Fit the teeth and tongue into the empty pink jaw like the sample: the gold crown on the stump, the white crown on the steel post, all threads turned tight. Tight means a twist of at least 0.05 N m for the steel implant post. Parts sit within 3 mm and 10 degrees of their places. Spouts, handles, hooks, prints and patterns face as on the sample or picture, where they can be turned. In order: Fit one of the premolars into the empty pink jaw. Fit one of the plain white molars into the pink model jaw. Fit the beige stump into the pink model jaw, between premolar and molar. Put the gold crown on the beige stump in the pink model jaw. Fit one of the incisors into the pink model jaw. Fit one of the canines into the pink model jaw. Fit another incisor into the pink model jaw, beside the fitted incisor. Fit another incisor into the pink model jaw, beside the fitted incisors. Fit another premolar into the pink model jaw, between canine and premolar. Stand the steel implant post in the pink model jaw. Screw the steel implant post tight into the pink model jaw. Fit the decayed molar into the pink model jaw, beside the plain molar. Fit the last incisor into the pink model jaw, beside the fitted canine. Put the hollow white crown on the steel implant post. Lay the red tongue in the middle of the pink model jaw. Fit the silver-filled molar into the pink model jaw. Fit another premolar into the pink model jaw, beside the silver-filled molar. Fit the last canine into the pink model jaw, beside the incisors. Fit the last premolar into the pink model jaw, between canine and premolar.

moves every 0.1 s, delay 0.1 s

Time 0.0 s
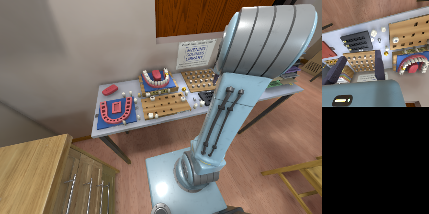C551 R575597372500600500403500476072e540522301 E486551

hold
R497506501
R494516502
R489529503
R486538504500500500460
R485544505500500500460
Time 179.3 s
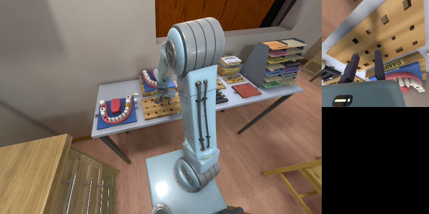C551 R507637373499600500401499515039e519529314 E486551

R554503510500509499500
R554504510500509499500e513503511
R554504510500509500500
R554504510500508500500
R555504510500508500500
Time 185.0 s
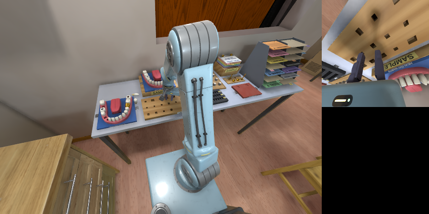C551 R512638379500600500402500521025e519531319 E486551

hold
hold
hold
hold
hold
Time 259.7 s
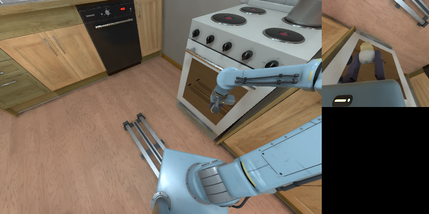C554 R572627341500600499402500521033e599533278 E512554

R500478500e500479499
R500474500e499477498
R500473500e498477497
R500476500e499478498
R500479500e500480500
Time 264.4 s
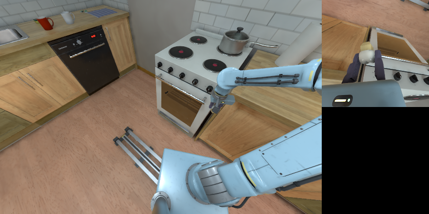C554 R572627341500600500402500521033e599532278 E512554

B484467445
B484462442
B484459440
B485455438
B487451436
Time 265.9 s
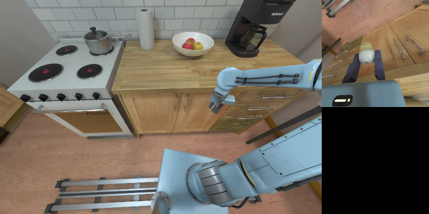C554 R572627341500600499402500521033e599532278 E511554

B524427421
B529428421
B533433423
B536435423
B540436422
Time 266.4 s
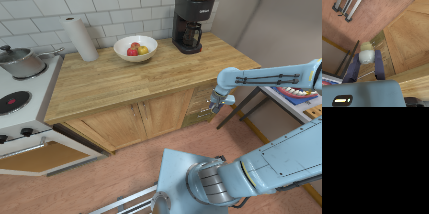C554 R572627341500600499402500521033e599532278 E511554

B543441423
B544445423
B545450425
B547455426
B546460428
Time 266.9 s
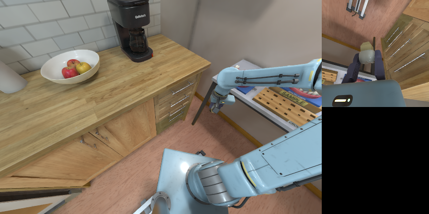C554 R572627341500600500402500521033e599532278 E512554

B545464430
B545468431
B543474435
B541478437
B539481439
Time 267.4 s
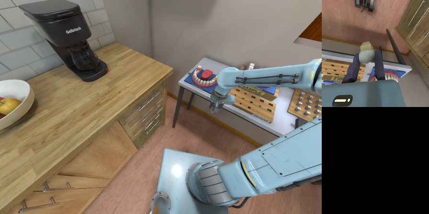C554 R572627341500600499402500521033e599532277 E511554

B537484442
B535487443
B531490447
B529492449
B525494454
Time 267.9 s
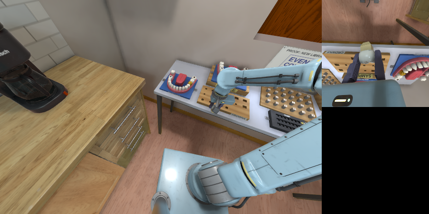C554 R572627341500600499402500521033e599532278 E512554

B523495456
B521496459
B518498462
B515499466
B513499469
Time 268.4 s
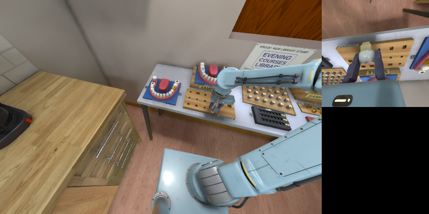C554 R572627341500600499402500521033e599532277 E511554

B511499474
B509500477
B507500481
B506500485
B504500489
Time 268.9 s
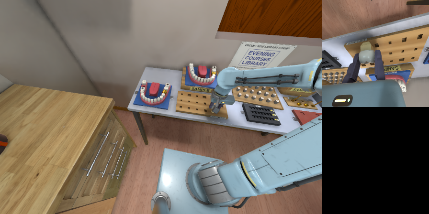C554 R572627341500600499402500521033e599532277 E512554

B503500493
hold
hold
hold
hold
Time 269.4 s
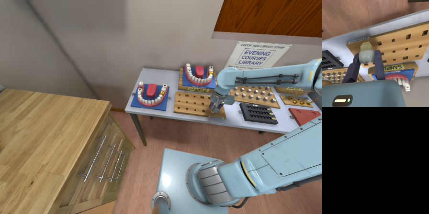C554 R572627341500600499402500521033e599532278 E512554

hold
R493501510502507497500
R485502521503514493500
R478504529505518490500e474499533
R477506532507521490500e481506539
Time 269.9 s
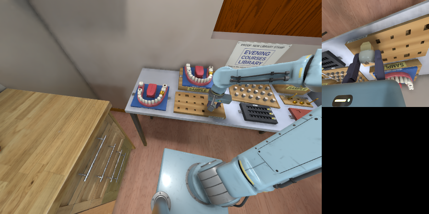C554 R569628345505600501405504531033e594531283 E511554

R477509534508522490500e484511542
R475511536509523490500e483515546
R475512535510523490500e482519546
R475513535512524490500e481523548
R475515536513524490500e478526547
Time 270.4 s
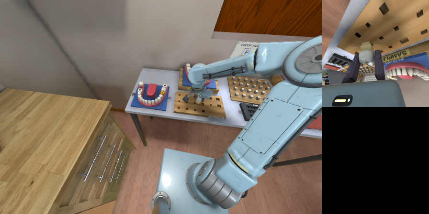C554 R556633364526596509428514568033e584538306 E512554

R475517535513523491500e470524543
R476518533514521492500e462521537
R479516528513517493500
R485513520510513495500
R493508510506508498500
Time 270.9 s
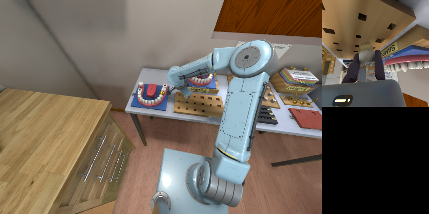C554 R544643382547587516461505592033e568550327 E512554

R498503504
hold
hold
R500502498
R500503497
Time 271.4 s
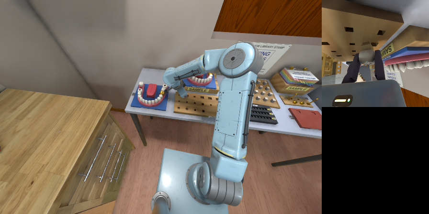C554 R542645384550585517468500595033e563552330 E512554

R500506498
R500507499500501500500
R500506500
R499503500
hold
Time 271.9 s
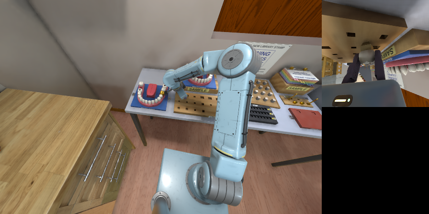C554 R542647384551585516469500595033e563553331 E512554

hold
hold
R500502501500500501510
R499502503500500501507
hold
